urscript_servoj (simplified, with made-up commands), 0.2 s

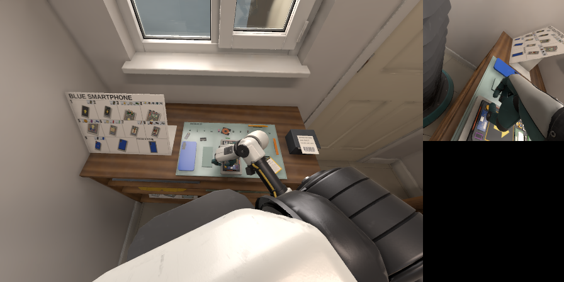R joints -16 19 127 47 -83 -47, 302 -195 48, 0 0 -100, 48 88 0, 5, tips 17 32 107, 18 61 108, 7 44 74, -9 40 66, -21 39 60. Torso joints 380. Base. Camera 63 -31 708, 49 -21 -85, -39 -92 1
servoj([-0.2735, 0.3394, 2.2121, 0.8156, -1.4482, -0.8165])
rq_move(242)
set_thumb([0.017, 0.032, 0.107])
set_index([0.018, 0.061, 0.108])
set_middle([0.007, 0.044, 0.074])
set_ring([-0.009, 0.040, 0.066])
set_little([-0.021, 0.039, 0.060])
set_torso([0.380])
set_base([0.000, 0.000, 0.0000])

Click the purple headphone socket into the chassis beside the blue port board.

servoj([-0.2715, 0.3462, 2.2222, 0.8214, -1.4532, -0.8053])
set_thumb([0.017, 0.033, 0.106])
set_base([0.000, 0.000, -0.0001])
